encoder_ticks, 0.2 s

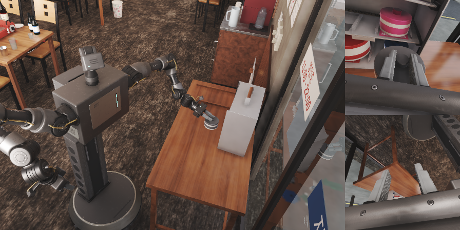R joints 10 134 -21 132 -31 45 -128, 301 -409 390, 0 44 -90, -100 1 1, 46. L joints -13 84 -40 103 38 -15 -104, 495 594 173, 96 6 -28, 7 -100 0, 24. Torso joints 771. Base. Camera 1003 -757 1411, -39 64 -66, 82 57 7
2156,3569,1804,3547,1696,2560,591,46,1902,2999,1593,3222,2484,1882,868,24,771,0,0,2048

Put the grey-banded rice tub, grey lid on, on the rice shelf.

2157,3569,1803,3547,1695,2560,590,46,1871,3044,1585,3150,2520,1914,962,0,771,0,0,2048
